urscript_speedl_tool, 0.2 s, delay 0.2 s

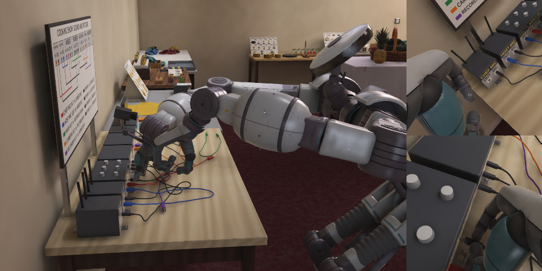R -264 671 1528, -27 92 -27, -5 27 96, 0, tips 24 44 133, 28 68 136, 9 56 79. L -88 471 1125, 0 100 0, 96 0 -29, 8, tips 24 -38 133, 26 -79 136, 9 -54 93. Base. Camera 702, 0 30 95, 100 0 0

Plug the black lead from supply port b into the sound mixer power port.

speedl(in_tool([0.007, -0.001, -0.001, 0.01, -0.01, 0.02]), a=5) # right
rq_move(255) # right
set_thumb([0.004, 0.019, -0.008]) # right
set_index([0.004, -0.020, -0.011]) # right
set_middle([0.000, 0.000, 0.000]) # right
speedl(in_tool([0.000, 0.000, 0.000, 0.00, 0.00, 0.00]), a=5) # left
rq_move(238) # left
set_thumb([0.000, 0.000, 0.000]) # left
set_index([0.000, 0.000, 0.000]) # left
set_middle([0.000, 0.000, 0.000]) # left
set_base([0.000, 0.000, 0.00])
